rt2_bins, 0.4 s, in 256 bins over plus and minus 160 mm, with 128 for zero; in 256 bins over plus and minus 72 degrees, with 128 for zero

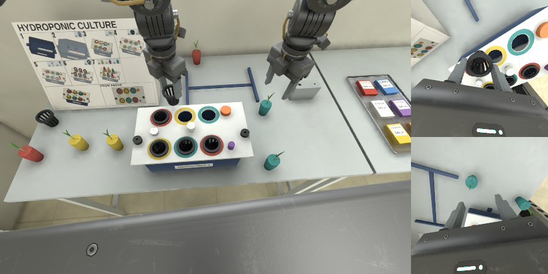R 499 -280 1022, 0 0 -100, -90 -44 0, 66. L 525 48 1030, 0 1 -100, -74 -67 0, 53. Base. Camera 115 -8 1445, 49 -6 -87, -12 -99 0

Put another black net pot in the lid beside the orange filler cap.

0 128 128 128 128 128 128 102 102 65 121 128 128 123 144 128 128 128
